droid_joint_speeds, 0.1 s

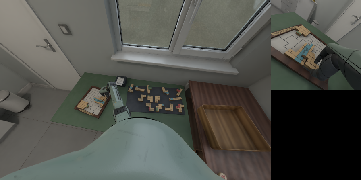R joints -30 32 51 31 -61 -58, 587 413 53, -1 -1 -100, 20 98 -1, 11, tips 21 35 148, 21 76 150, 8 54 76, -14 52 67. Torso joints 705. Base. Camera 102 10 941, 57 7 -82, 13 -99 0

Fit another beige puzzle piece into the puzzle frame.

[0.00, 0.04, -0.15, 0.03, 0.09, -0.07, 1.00, -0.017, 0.000, 0.002, 0.000, 0.000, 0.000, 0.000, 0.000, 0.000, 0.000, 0.000, 0.000, 0.000, 0.000, 0.000, 0.00]
